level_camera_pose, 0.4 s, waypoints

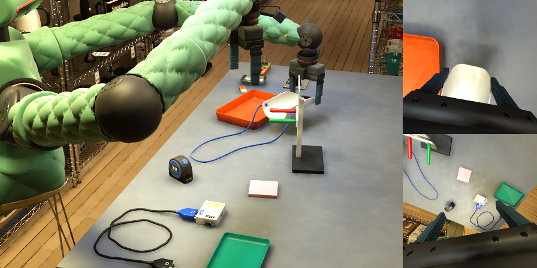R 94 511 1433, 0 100 0, 36 0 -93, 110. L 333 791 1955, -1 100 0, 75 0 -66, 89. Camera 871, -1 43 90, 100 2 0
R523628608500600500536500407110 L583698739499600500575500434089

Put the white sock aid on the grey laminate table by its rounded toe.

R524628608 L587710737500600500575500433070
